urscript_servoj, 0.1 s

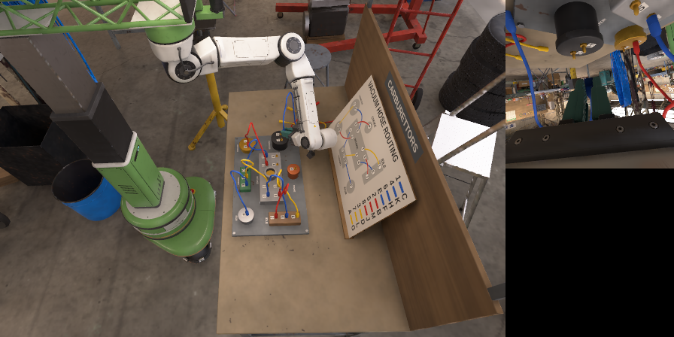R joints -23 83 130 96 74 103 -27, 675 41 142, -59 62 -52, -72 -69 0, 12. Torso joints 565. Base. Camera 593 -786 1125, -5 55 -84, 100 0 -7
servoj([-0.4027, 1.4456, 2.2715, 1.6734, 1.2962, 1.8042, -0.4651])
rq_move(222)
set_torso([0.565])
set_base([0.000, 0.000, 0.0000])

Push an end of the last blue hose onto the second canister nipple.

servoj([-0.3916, 1.4032, 2.3030, 1.6161, 1.2961, 1.8132, -0.4529])
rq_move(254)
set_base([0.000, 0.000, 0.0001])
